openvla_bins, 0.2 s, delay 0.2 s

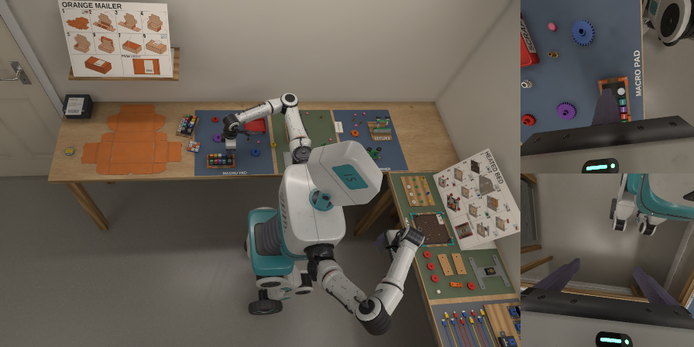R 475 341 1405, -10 50 86, -9 -86 50, 128. L -158 -102 1843, -10 50 86, 8 87 -49, 0. Base. Camera 2394, 10 -51 -86

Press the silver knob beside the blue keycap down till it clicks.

128 128 128 128 128 128 255 129 124 122 128 128 128 1 128 128 128
